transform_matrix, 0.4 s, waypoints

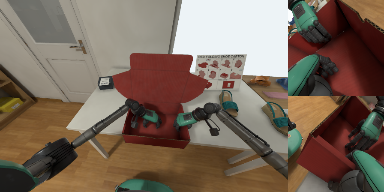R 421 -167 813, 4 -7 -100, -2 100 -7, 7, tips 17 34 125, 21 56 124, 4 56 125, -13 55 122, -28 55 109. L 432 9 797, 2 0 -100, -11 99 0, 55, tips 15 -12 124, 21 -82 125, 4 -83 125, -13 -83 121, -28 -85 109. Base. Head 7 39. Camera 111 11 1358, 72 10 -68, 12 -99 -1
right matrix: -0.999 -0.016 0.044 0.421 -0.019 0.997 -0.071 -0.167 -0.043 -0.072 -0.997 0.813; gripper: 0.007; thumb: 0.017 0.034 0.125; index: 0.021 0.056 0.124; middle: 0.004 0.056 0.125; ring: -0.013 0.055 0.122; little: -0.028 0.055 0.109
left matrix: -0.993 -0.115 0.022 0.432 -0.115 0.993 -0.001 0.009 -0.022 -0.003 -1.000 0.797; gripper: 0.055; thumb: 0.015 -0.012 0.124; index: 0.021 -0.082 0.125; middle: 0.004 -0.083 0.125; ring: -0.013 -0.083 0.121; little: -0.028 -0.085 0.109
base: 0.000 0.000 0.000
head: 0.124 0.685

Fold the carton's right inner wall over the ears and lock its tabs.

right matrix: -1.000 -0.015 -0.013 0.419 -0.014 0.995 -0.099 -0.169 0.014 -0.099 -0.995 0.789; gripper: 0.000; thumb: 0.020 0.069 0.107; index: 0.020 0.043 0.119; middle: 0.005 0.049 0.121; ring: -0.012 0.051 0.120; little: -0.027 0.055 0.109
left matrix: -0.994 -0.111 0.017 0.435 -0.111 0.994 0.000 0.010 -0.017 -0.001 -1.000 0.791; gripper: 0.057; thumb: 0.013 -0.012 0.123; index: 0.021 -0.083 0.125; little: -0.027 -0.085 0.109
